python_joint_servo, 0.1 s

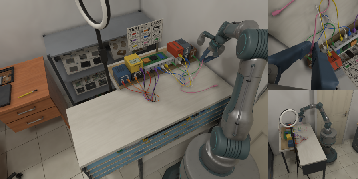R joints 39 21 95 21 55 2, 531 -307 164, 32 12 -94, 73 60 33, 8. Torso joints 89. Base. Camera -95 472 873, 63 -27 -73, -45 -89 -6
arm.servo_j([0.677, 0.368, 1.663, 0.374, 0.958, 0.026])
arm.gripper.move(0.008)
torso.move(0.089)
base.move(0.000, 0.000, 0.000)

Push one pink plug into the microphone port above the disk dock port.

arm.servo_j([0.630, 0.369, 1.641, 0.327, 0.863, -0.147])
arm.gripper.move(0.005)
